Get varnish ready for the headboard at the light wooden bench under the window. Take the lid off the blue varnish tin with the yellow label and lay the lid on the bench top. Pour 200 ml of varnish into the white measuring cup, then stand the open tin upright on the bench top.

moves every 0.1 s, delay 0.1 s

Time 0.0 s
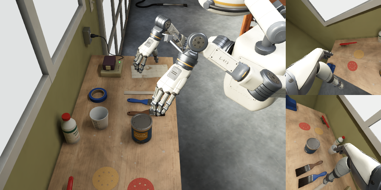C544 R510696500500600499426500432096t515488623i521606624m504606625r487607622l472604602e561696547 L522655398500600500573500568096t515512623i521394624m504394625r487393622l472396602e600637398

hold
R500502500 L500502500
R500508500e500508500 L500508500e500508500
R500515500e499515500 L500515500e500515501
R500521500e500521500 L500521500e500521500
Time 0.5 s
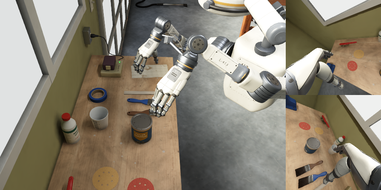C544 R510699500500600499426500432096t515488623i521606624m504606625r487607622l472604602e562698547 L522658398500600500573500568096t515512623i521394624m504394625r487393622l472396602e600638398

R500525500e502524500 L500525500e500524497
R500527500e503525500 L500527500e500525497
R500523500e501522500 L500523500e500522499
R500521500e500521500 L500521500e500521500
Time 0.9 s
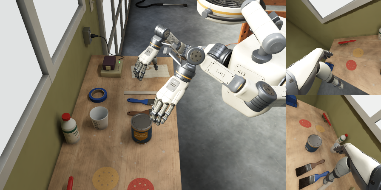C544 R510710500501600499426500432096t515488623i521606624m504606625r487607622l472604602e562708547 L522669398500600500573500568096t515512623i521394624m504394625r487393622l472396602e600648397

R500520500e499521500 L500520500e500521501
R500521500e500522500 L500521500e500521500
R500520500e500520500 L500520500e500520500
R500519500e500519500 L500520500e500520500
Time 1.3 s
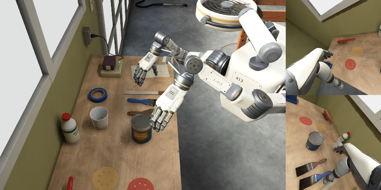C544 R510720500500600499426500432096t515488623i521606624m504606625r487607622l472604602e562719547 L522679398500600500573500568096t515512623i521394624m504394625r487393622l472396602e600660397

R500518500e499519500 L500519500e500519501
R500514500e497517500 L500515500e500517503
R500508500e496510500 L500507500e500510504
hold
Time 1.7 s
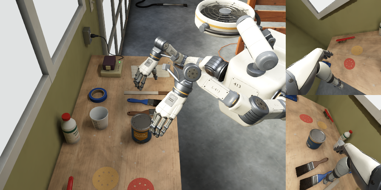C544 R510726500500600499426500432096t515488623i521606624m504606625r487607622l472604602e562725547 L522685398500600500573500568096t515512623i521394624m504394625r487393622l472396602e600666397

hold
L500501500
hold
hold
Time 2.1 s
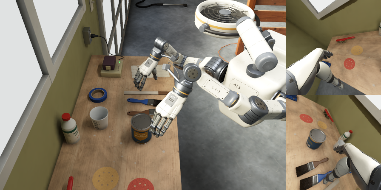C544 R510726500500600499426500432096t515488623i521606624m504606625r487607622l472604602e561726547 L522685398500600500573500568096t515512623i521394624m504394625r487393622l472396602e600667398

Rt500499499i500502499
Rt500492497i500509496m500505498r500502499
Rt499485492i500515491m500514492r500509495l499505497
Rt501480487i500522485m500516489r500515490l499511492
Rt501483487m500515488r500517488l498518484
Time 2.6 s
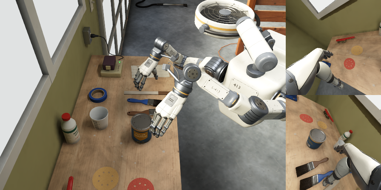C544 R510726500500600499426500432096t515481620i521613621m504612623r487610620l472605602e561726547 L522685398500600500573500568096t515512623i521394624m504394625r487393622l472396602e600667398

Rt499491492i500509491l499513488
Rt500495495i500504495m500508493r500508494
Rt500498497m500505496r500506495l499504495
Ri500502499
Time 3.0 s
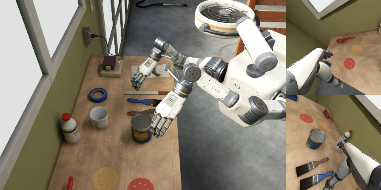C544 R510726500500600499426500432096t515464608i521628608m504627610r487627608l470622587e561726547 L522685398500600500573500568096t515512623i521394624m504394625r487393622l472396602e600667398

Lt507496501i500497499m500499500
Lt537474501i501491496m500491499r500496499
Lt558443487i503475486m500478495r498487495l497496497
Lt550418467i505470479m500461483r496472485l494491493
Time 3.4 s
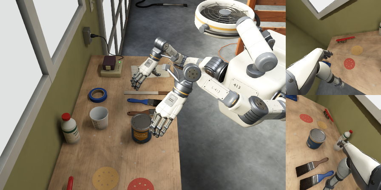C544 R510726500500600499426500432096t515463606i521630607m504630608r487631605l469624585e561726547 L522685398500600500573500568096t528506625i521391623m504391625r487392621l472396602e600667398

Lt510412453i505473478m500465479r496470480l490484486
Lt485439464i503484485r497479484l491484485
Li501495495m501491491l494492492
Lt490492497i500500499m501498498l498497497
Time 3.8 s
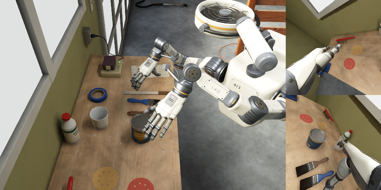C544 R510726500500600499426500432096t515463606i521630607m504630608r487631605l469624585e561726547 L522685398500600500573500568034t566403578i527360601m504349604r483359601l462381590e600667398

Lt496498499i498520512m500511509r500505504l499500499
Lt501502502i497542511m500537517r502523513l501509505
Lt502503503i497550502m500552510r503545512l504529510
Lt504505503i498538493m500550498r503547503l506542503
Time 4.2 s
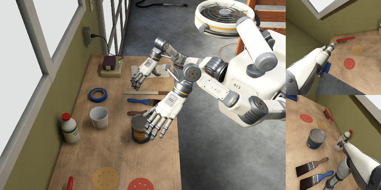C544 R510726500500600499426500432096t515463606i521630607m504630608r487631605l469624585e561726547 L522685398500600500573500568012t560400577i525381613m504363614r483366606l461383592e600667398

Lt503503502m500531493r502536494l505536496
Li500506497r501518494
Lt501501500m500505498r500508497
Li500503498m500505498r500507497l501505497
